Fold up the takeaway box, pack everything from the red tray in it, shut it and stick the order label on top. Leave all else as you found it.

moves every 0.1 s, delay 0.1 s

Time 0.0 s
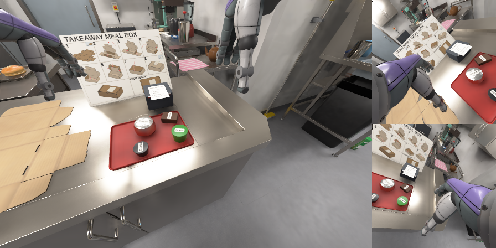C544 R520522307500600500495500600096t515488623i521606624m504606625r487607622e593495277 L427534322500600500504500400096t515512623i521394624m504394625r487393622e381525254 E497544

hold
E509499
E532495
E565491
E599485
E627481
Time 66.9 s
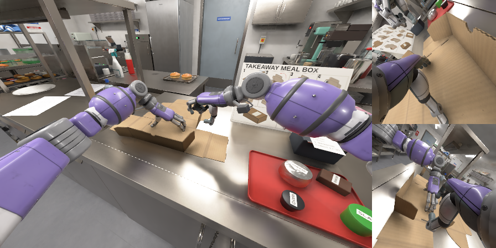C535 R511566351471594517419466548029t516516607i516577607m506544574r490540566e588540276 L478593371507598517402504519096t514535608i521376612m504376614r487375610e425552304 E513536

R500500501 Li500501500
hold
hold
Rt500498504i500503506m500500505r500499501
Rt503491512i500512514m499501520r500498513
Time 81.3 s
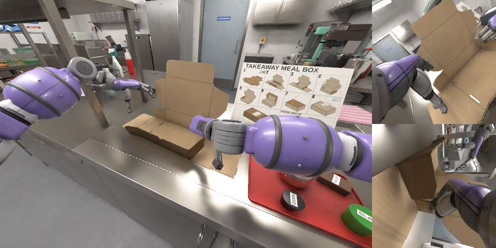C535 R519579349537562569415494552000t515537624i521548625m504550626r487547621e590540274 L450562377524595520427531440096t516514622i521393624m504392624r487387618e397544288 E513536

hold
Lm500501500
hold
L500502503500498499500t499498501i500503501m500503500r500503500
L500504508500496498500
L500507511500494497500t499496501i500505501m500505500r500505500
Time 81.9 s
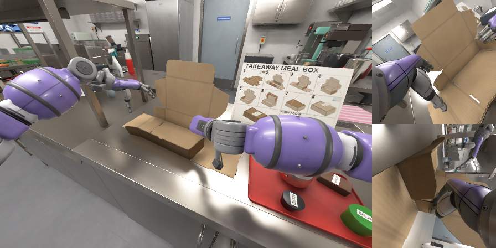C535 R519579349537562569415494552000t515537624i521548625m504550626r487547621e590540274 L450562377524595520427531439096t516512623i521394624m504394625r488394621e397544288 E513536

L501507513500493496500t500491502i500506501m500501500
L501507513500493496500t500497500i500504500m500502500
L501507512500493496500t500497501i500502500m500502500r500503500
L500508512500493496500t500490502i500506501m500505500r500505500
L500507512500493496500t500498500i500503500r500505500
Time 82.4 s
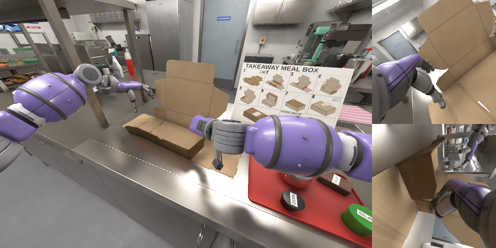C535 R519579349537562569415494552000t515537624i521548625m504550626r487547621e590540274 L451565383528593523437536431090t515505625i521402625m504399625r488399621e398546289 E513536

L500507512500493496500i500504500m500505500r500505500
L501507512500493496500t500503498m500505500
L501507512500493496500t500499499i500504500m500505500r500505500
L501507512500493496500t500497500i500503500m500505500
L501507511500493496500t500495500i500504500m500505500r500505500
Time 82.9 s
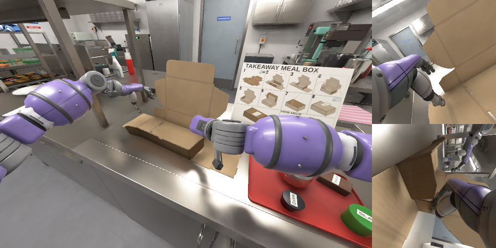C535 R519579349537562569415494552000t515537624i521548625m504550626r487547621e590540274 L451568389531591526447539425080t515502625i521407626m504406625r488406621e400548291 E513536

L502507509500494497500i500503500m500504500
Rt505538479i497479489m502483489r500502501 L504508507500495498500t500496500i500504500m500505500r500505500
L505509505499495498500t500496500i500504500
L506508503499496498500t500496500i500504500m500505500r500505500
L506508502499496499500t500496500i500504500
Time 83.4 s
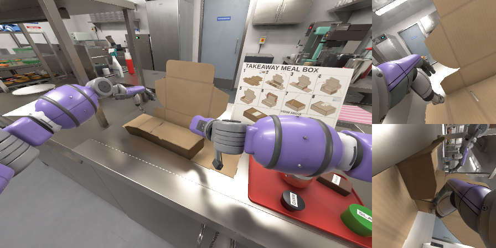C535 R519579349537562569415494552000t515537624i521548625m503550626r487547621e590540274 L452572394534590529459542419066t515495625i521414626m504414625r488414621e402550292 E513536

L507508503499496499500t500496500i500505500m500505500r500505500
L507508503498496498500t500496500
L507508503498496498500t500496500i500505500m500505500r500505500
L506508503499496499500t500496500
L506508503499496499500t500496500i500505500m500505500r500505500
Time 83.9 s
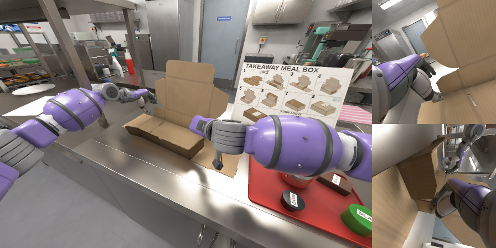C535 R519579349537562569415494552000t515537624i521548625m503550626r487547621e590540274 L455575395534589529466540415055t515490625i521420626m504419625r488419621e404552292 E513536

L506507502499497499500t500496500
L506506501499498499500t500496500i500505500m500505500r500505500
L506506501499498500500t500495500
L506506501499498500500t500495500i500505500m500505500r500505500e502498503
L507505501t500495500
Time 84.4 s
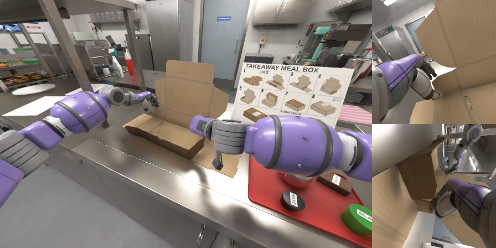C535 R519579349537562569415494552000t515537624i521548625m503550626r487547621e590540274 L458579395534589529471539413041t515483625i521427626m504427625r488427621e405553293 E513536

L505504501499499500500t500495500
Li500503500
Rm502482488r500502502 Lt501490498i500506499m500503499
Lt500498500i500499500m500501500
Lt500496500i500504500m500504500r500504500
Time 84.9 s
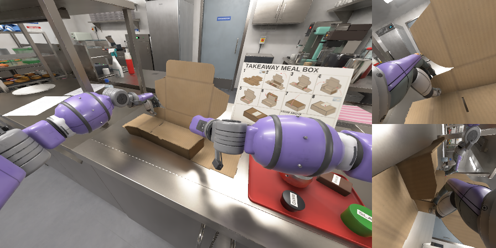C535 R519579349537562569415494552000t515537624i521548625m504550625r487547621e590540274 L461580396534590528473538412028t515475624i521433625m504431625r488430621e406552294 E513536

Lt499498501i500504501m500504501
Lt499496500i500505500m500504500r500504500
Lt500496500i500506500m500505500r500504500
Lt500495500i500507500m500505500r500504500
Li500506500m500505500r500504500
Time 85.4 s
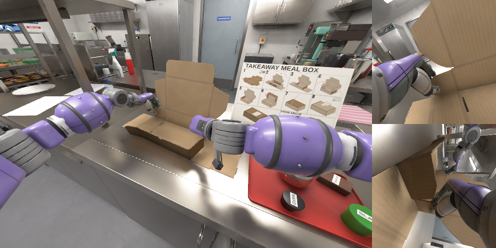C535 R519579349537562569415494552000t515537624i521548625m505550625r487547621e590540274 L460580396534590528473538412017t515470624i521439626m504437625r488435621e406552294 E513536

Lt500496500i500507499m500505500r500504500
Lt500495500i500507499m500505500r500504500
Lt500495500m500505500r500504500
Lt500500499i500500499m500505500r500504500
Lt500493498i499505498m500501499r500507500
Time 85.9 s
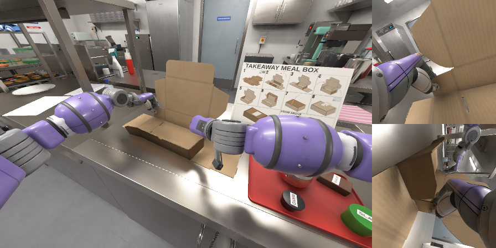C535 R519579349537562569415494552000t515537624i521548625m505550625r487547621e590540274 L460580396534590528473538412004t515465625i521446626m504445625r488442621e406552294 E513536

Lt502481493i499511495m500503497r500509500
Lt503471488i499516494m500506496
Lt504470486i498518492m501508496
Li497518492
Lm501508496
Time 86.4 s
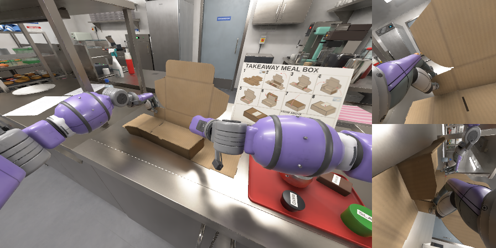C535 R519579349537562569415494552000t515537624i521548625m505550625r487547621e590540274 L460580396534590528473538411000t516462624i525448625m504446625r488452621e406552294 E513536

hold
hold
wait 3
L500501502
hold
hold
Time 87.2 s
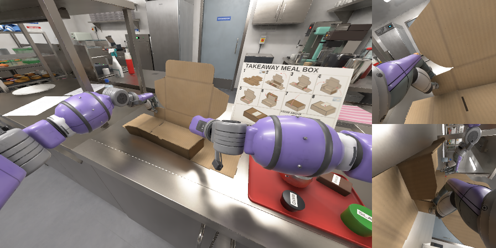C535 R519579349537562569414494551000t515537624i521548625m505550625r487547621e590540274 L461580395533590528472537411000t515461624i520448625m505446625r488452621e406552294 E513536

Rt504539479m501482488r500503503
hold
L499500500500499500500t505471486i499520491m500509495
L498500494499492502500t506469484i499521490m500510495
L497499487498485504500
L498499484497482504500m500509495
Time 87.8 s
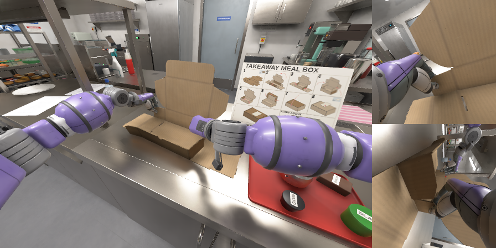C535 R519579349537562569414494551000t515537624i521548625m504550625r487547621e590540274 L460581395533590527473537411000t515461624i520448625m505447625r488452621e405552293 E513536

L500499484496481503500
L502499486495481503500
L504499487494481502500
L506499488494481501500
L507500488494481500500
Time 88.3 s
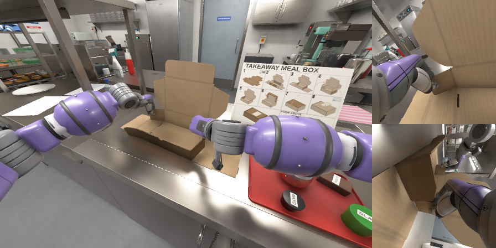C535 R519579349537562569415494552000t515537624i521548625m504550625r487547621e590540274 L458580387516595528505528404000t515460623i520448625m504447624r488452621e404552292 E513536

L509500488495481498500
L511500487496481496500
L512500488497481495500t504471485i499522489m501507497e513501508
L512501488497481494500
L514501489498482493500m500505498
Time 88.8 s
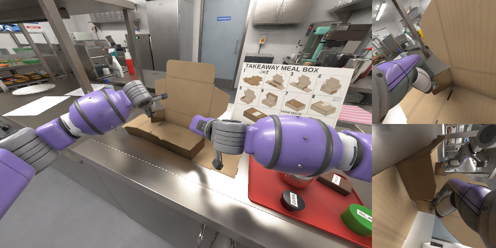C535 R519579349537562569415494552000t515537624i521548625m504550625r487546622e590540274 L461579381511596526539520410000t516460623i520447626m504449623r488452621e410553296 E513536

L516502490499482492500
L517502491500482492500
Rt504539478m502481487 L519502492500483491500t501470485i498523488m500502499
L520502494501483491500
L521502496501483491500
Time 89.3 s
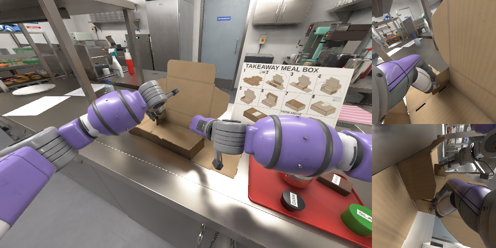C535 R519579349538562569415494552000t515537624i521548625m504550625r487546621e590540274 L467579376515594530568512428000t518460623i521446626m504451622r488452621e418556300 E513536

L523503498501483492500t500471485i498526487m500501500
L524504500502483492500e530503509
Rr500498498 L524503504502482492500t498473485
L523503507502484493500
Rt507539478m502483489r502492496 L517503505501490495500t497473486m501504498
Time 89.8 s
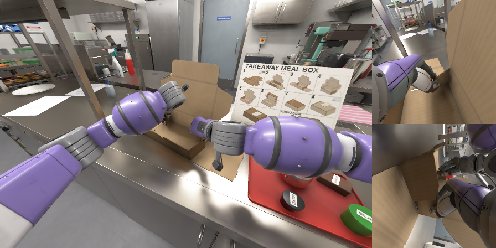C535 R519581348538563568415494552000t513537624i521549625m504549624r487550623e590541274 L477580376517590539589504454000t519458623i521445626m504449624r488452621e432558304 E513536

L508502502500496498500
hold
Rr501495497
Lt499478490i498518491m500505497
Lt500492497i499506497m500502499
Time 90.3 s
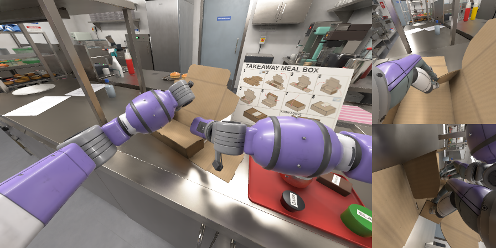C535 R519581348538564567415495552000t514537624i521549625m504548624r488548622e590541274 L481580378516589543593501464000t516460623i522447626m504447625r488452621e439558305 E513536

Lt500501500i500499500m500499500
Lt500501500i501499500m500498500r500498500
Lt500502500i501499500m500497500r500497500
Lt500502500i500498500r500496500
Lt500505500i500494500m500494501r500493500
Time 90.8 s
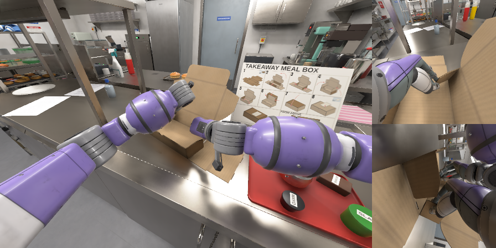C535 R519581348537564567415495552000t514537624i521549625m504548624r488548622e590541274 L481580378516589542593500463003t517462624i522444626m504445624r488450621e439558305 E513536

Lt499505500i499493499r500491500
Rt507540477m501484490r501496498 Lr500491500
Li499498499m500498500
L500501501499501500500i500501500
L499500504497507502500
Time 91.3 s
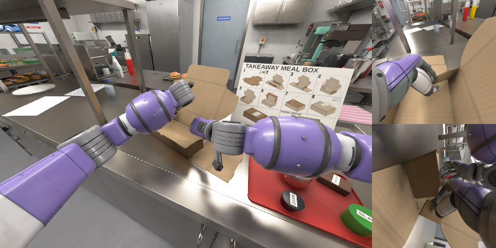C535 R519581348537564567415495552000t514537624i521549625m505548624r488549622e590541274 L481580378517589542593500463015t516468624i521437625m504439625r488439621e439559305 E513536

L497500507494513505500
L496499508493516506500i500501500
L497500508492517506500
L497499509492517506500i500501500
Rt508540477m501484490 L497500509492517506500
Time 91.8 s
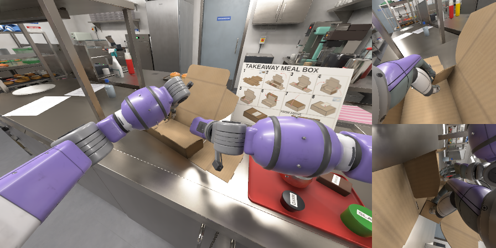C535 R519581348537564567415495552000t514537624i521549625m505548624r488549622e590541274 L480580380517594529583502444015t516468624i521438625m504439625r488438621e436556306 E513536

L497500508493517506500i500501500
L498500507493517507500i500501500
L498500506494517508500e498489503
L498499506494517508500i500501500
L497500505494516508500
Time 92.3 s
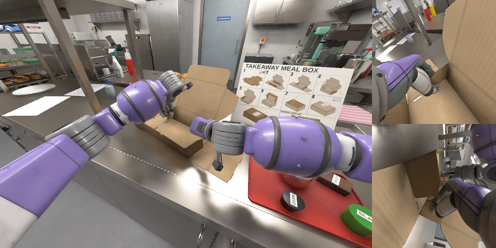C535 R519581348537564567415495552000t514537624i521549625m504548624r488549622e590541274 L479581383512598513565502424014t516468624i521439625m504439625r488438621e435551307 E513536

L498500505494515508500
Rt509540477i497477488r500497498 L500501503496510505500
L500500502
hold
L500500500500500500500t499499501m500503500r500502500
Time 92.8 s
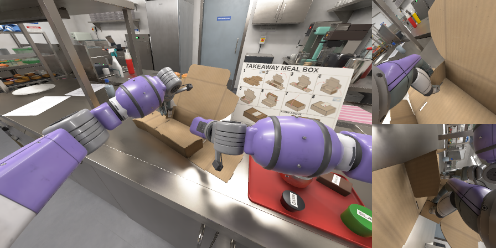C535 R519581348537564567415495552000t514537624i521549625m504548624r487549622e590541274 L478580385502600503545501410014t516468624i521439625m504439625r488438621e436548308 E513536

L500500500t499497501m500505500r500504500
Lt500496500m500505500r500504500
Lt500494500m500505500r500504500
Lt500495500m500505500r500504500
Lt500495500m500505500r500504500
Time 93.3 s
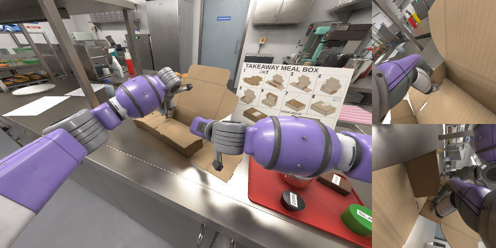C535 R519581348537564567415495552000t514537624i521549625m504548624r487549622e590540274 L478580385502600503545501410007t515464624i521439626m504444625r488443621e436548308 E513536

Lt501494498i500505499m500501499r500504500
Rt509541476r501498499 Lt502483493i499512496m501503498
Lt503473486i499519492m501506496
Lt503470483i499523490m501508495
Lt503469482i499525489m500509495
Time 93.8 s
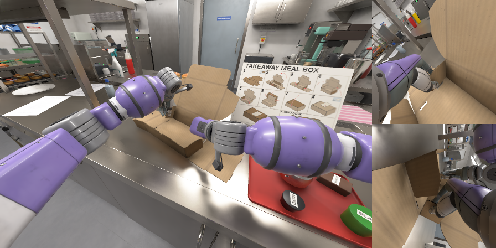C535 R519581348537564567415495552000t514537624i521549625m504548624r487549622e590540274 L478580385502600503545502411000t516457623i520439625m504449624r488448621e436548308 E513536

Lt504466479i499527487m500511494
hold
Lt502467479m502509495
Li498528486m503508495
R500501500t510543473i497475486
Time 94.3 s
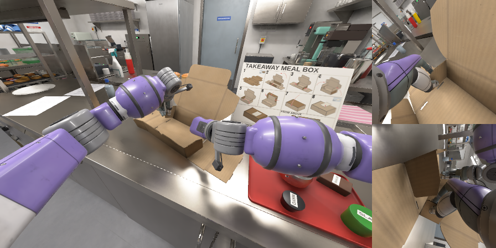C535 R519581348537564567415495552000t514537624i521549625m504548624r487549622e590540274 L477580385502600503545502411000t518456622i522440625m502450623r488448621e436548308 E513536

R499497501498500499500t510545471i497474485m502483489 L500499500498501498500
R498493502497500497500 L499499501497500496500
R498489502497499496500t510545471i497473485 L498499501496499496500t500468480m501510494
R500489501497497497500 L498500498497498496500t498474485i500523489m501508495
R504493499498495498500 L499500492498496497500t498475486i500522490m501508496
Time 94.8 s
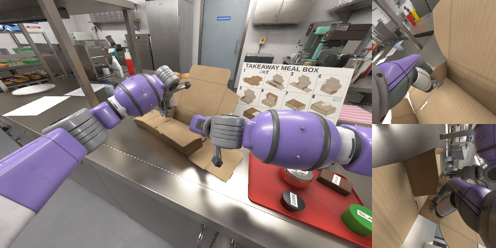C535 R519578349540565565415499552000t515538624i521550625m504548624r487549622e589537275 L477580385505600500545497411000t518456622i520441625m504449623r488448621e436548308 E513536

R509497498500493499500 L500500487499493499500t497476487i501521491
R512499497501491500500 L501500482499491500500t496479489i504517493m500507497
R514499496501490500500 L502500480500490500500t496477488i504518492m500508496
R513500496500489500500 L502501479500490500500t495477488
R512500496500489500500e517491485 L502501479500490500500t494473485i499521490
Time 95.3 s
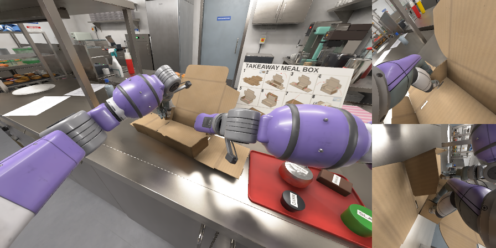C535 R522577348534565568410502543000t515538624i521550625m504549625r487549622e595534270 L477580379507600499554495416000t519456622i519442625m504449623r488448621e434549307 E513536

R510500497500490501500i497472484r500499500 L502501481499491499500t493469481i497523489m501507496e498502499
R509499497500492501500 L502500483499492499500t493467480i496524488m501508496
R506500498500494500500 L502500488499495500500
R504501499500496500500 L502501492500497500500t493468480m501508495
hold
